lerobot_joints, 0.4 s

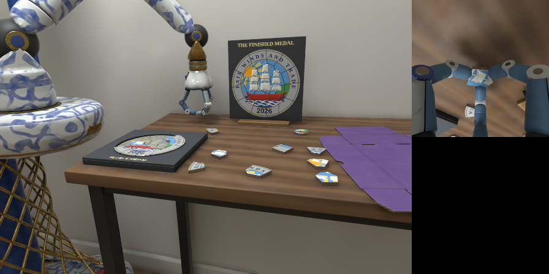R joints -56 46 -26 97 26 44 6, 450 301 25, 0 -1 -100, 98 21 0, 26, tips 0 -22 131, 19 10 131, -17 10 131. Torso joints 540. Base. Camera 738 -608 246, -27 91 -30, 96 27 -5
{"j1.pos": -56.4, "j2.pos": 46.2, "j3.pos": -25.6, "j4.pos": 96.6, "j5.pos": 26.2, "j6.pos": 43.5, "j7.pos": 6.4, "grip.pos": 18, "thumb_x.pos": 0.0, "thumb_y.pos": -22.1, "thumb_z.pos": 131.2, "index_x.pos": 18.5, "index_y.pos": 10.5, "index_z.pos": 130.9, "middle_x.pos": -17.0, "middle_y.pos": 9.7, "middle_z.pos": 131.0, "t1.pos": 539.6, "forward.pos": 0.0, "left.pos": 0.0, "turn_left.pos": 0.0}

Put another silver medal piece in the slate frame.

{"j1.pos": -46.3, "j2.pos": 35.3, "j3.pos": -22.4, "j4.pos": 109.9, "j5.pos": 19.4, "j6.pos": 39.1, "j7.pos": -25.7, "grip.pos": 8, "thumb_x.pos": 0.0, "thumb_y.pos": -18.6, "thumb_z.pos": 129.7, "index_x.pos": 12.2, "index_y.pos": 7.1, "index_z.pos": 127.4, "middle_x.pos": -10.0, "middle_y.pos": 6.2, "middle_z.pos": 127.2, "t1.pos": 539.7, "forward.pos": 0.0, "left.pos": -0.1, "turn_left.pos": 0.0}
